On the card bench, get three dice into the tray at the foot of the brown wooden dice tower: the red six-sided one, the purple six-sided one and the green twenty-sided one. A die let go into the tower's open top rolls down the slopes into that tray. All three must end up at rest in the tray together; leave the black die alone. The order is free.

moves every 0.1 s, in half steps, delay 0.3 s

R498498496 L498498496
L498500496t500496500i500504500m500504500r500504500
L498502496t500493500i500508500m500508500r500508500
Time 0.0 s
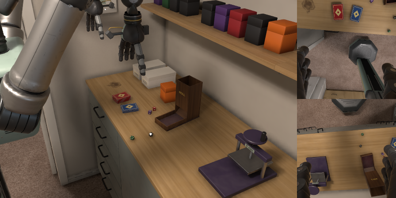C530 R491596486500600500456500590126t500425645i523574647m500574647r477574647e462521412 L442597581499600499544500410126t500576645i523426647m500426647r477426647e369525562

L500502496t500490500i500510500m500510500r500510500
Lt500489500i500510500m500510500r500510500
Lt500491500i500510500m500510500r500510500
Lt500493500i500510500m500510500r500510500
Lt500494500i500511500m500511500r500511500
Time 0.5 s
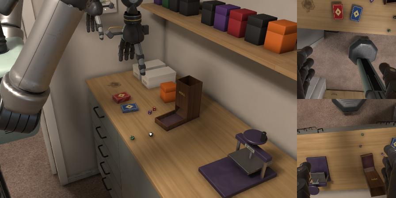C530 R491596486500600500456500590126t500425645i523574647m500574647r477574647e462521413 L442597581499600499544500410114t500567645i523436647m500436647r477436647e369525562

L498498498t500494500i500511500m500511500r500511500
Lt500493500i500511500m500511500r500511500
Lt500492499i500511500m500511500r500511500
R499500484 Lt500491499i500511500m500511500r500511500
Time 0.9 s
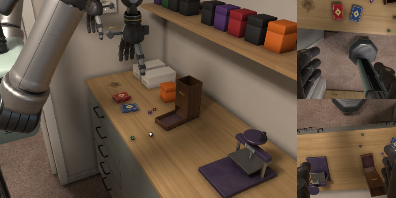C530 R491596486500600500456500590126t500425645i523574647m500574647r477574647e462521413 L442597581499600499544500410092t500558646i523449647m500449647r477449647e369525562

R500500466 Lt500491500i500512500m500512500r500512500
R503498438 Lt500490500i500512500m500512500r500512500
R504498414 Lt500490500i500505500m500505500r500505500
R503498400 Lt500490500i500505500m500505500r500505500
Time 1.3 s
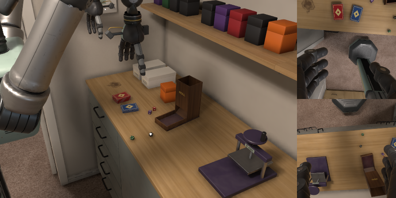C530 R491597484500600500455500590126t500425645i523574647m500574647r477574647e463521409 L442597581499600499544500410071t500550645i523462647m500462647r477462647e368525562

R505498396e490504416 Lt500490500
R505500396e484504419 Lt500489500
R503500396e482508419 Lt500494499i500504499m500504499r500504499
R501498400e480512425 L498500498t500499500i500501500m500501500r500501500
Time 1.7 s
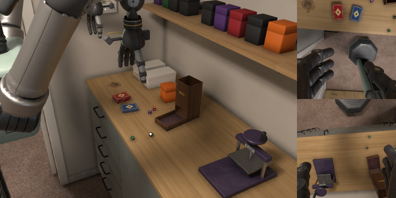C530 R492596466500600501455499589126t500425645i523574647m500574647r477574647e462521391 L442597581499600499544500410051t500539645i523470647m500470647r477470647e368525562

R501498408e481514437 Lt500498500
R502498428e484512455 Lt500497500i500499500m500499500r500499500
R502498452e489506473 Lt500497500r500499500
R499498476
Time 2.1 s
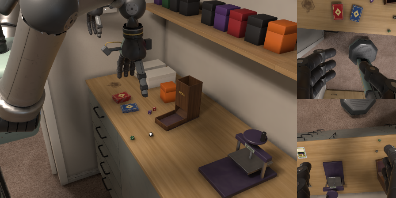C530 R493596444500600501455499589126t500425645i523574647m500574647r477574647e458524373 L442597581499600499544500410042t500533645i523473647m500473647r477473647e368525562

hold
R498500500
hold
hold
